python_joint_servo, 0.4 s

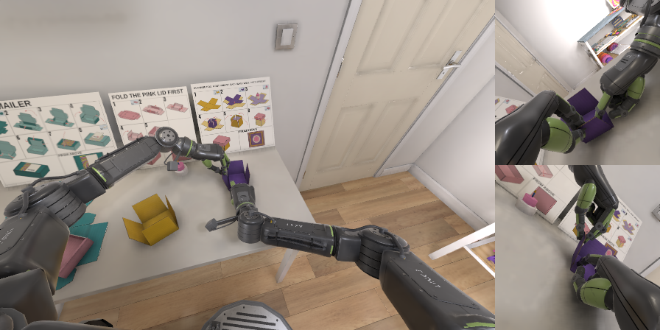R joints 47 12 -88 95 -13 -70 83, 485 86 785, 40 11 -91, 88 24 42, 0, tips 33 78 94, 29 111 120, 6 40 64, -10 37 59, -22 37 54. L joints 59 43 -66 75 116 -54 -63, 548 148 863, 7 -29 -95, -27 92 -30, 0, tips 14 -40 124, 22 -50 125, 5 -51 125, -10 -43 56, -22 -41 51. Torso joints 402. Base. Head 6 46. Camera 102 10 1372, 69 7 -72, 10 -99 0
right.servo_j([0.828, 0.208, -1.539, 1.665, -0.231, -1.216, 1.443])
right.gripper.move(0.000)
right.move_thumb(0.033, 0.078, 0.094)
right.move_index(0.029, 0.111, 0.120)
right.move_middle(0.006, 0.040, 0.064)
right.move_ring(-0.010, 0.037, 0.059)
right.move_little(-0.022, 0.037, 0.054)
left.servo_j([1.037, 0.758, -1.146, 1.315, 2.020, -0.940, -1.103])
left.gripper.move(0.000)
left.move_thumb(0.014, -0.040, 0.124)
left.move_index(0.022, -0.050, 0.125)
left.move_middle(0.005, -0.051, 0.125)
left.move_ring(-0.010, -0.043, 0.056)
left.move_little(-0.022, -0.041, 0.051)
torso.move(0.402)
base.move(0.000, 0.000, 0.000)
head.move(0.103, 0.803)

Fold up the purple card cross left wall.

right.servo_j([0.822, 0.204, -1.540, 1.645, -0.235, -1.201, 1.449])
right.move_index(0.029, 0.109, 0.122)
right.move_ring(-0.010, 0.037, 0.058)
right.move_little(-0.022, 0.037, 0.055)
left.servo_j([1.031, 0.751, -1.150, 1.303, 2.019, -0.942, -1.110])
left.move_thumb(0.019, -0.072, 0.107)
left.move_index(0.019, -0.033, 0.117)
left.move_middle(0.005, -0.035, 0.115)
left.move_ring(-0.010, -0.042, 0.056)
left.move_little(-0.021, -0.041, 0.051)
